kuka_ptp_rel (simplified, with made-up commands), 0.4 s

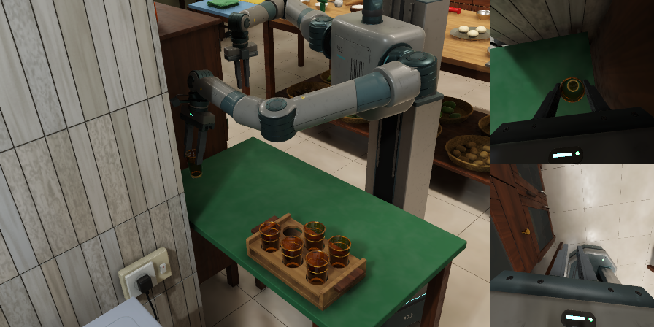R joints 88 106 -83 138 -86 92 -57, 291 -510 867, 0 0 -100, -100 1 0, 22. L joints 83 -3 -83 76 66 -96 92, 660 -126 826, 25 7 -97, 26 -97 0, 55. Torso joints 589. Base. Camera 1051 1236 1648, -33 -78 -52, -90 43 -7

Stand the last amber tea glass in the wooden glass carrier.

R: PTP_REL {A1 -0.10, A2 0.01, A3 -0.21, A4 0.06, A5 -0.23, A6 -0.23, A7 0.04}
L: PTP_REL {A1 3.77, A2 1.36, A3 3.06, A4 1.99, A5 3.57, A6 -3.27, A7 -1.60}
L: GRIP(52.9)
SET_torso({t1 1.6})
